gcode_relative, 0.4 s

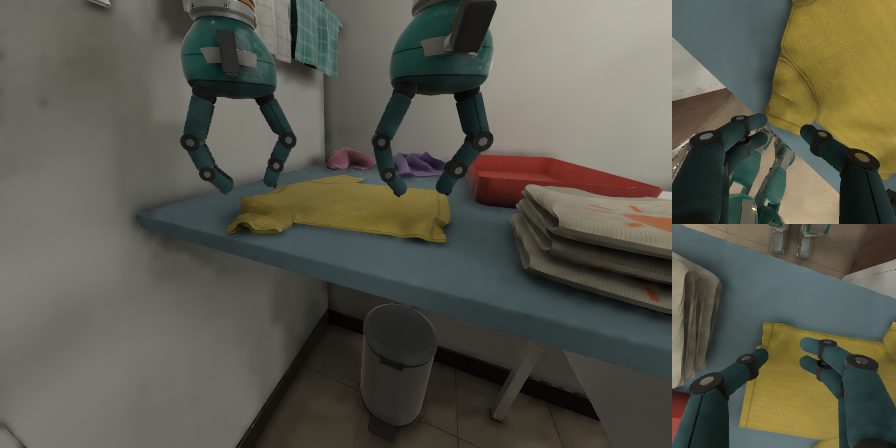R 464 9 69, 1 0 -100, -21 98 0, 34, tips 0 -26 146, 12 25 146, -12 25 147. L 427 214 69, 0 1 -100, 61 -79 0, 35, tips 0 27 146, 12 -26 147, -12 -26 147. Base. Head 17 23. Camera 192 27 123, 88 27 -39, 29 -96 0

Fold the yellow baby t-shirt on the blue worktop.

T1 G91 G1 X-0.5 Y-1.1 Z9.5 A0.0 B0.3 C14.7 S34.7
T2 G91 G1 X2.6 Y-1.2 Z8.3 A-0.1 B0.0 C14.4 S35.8
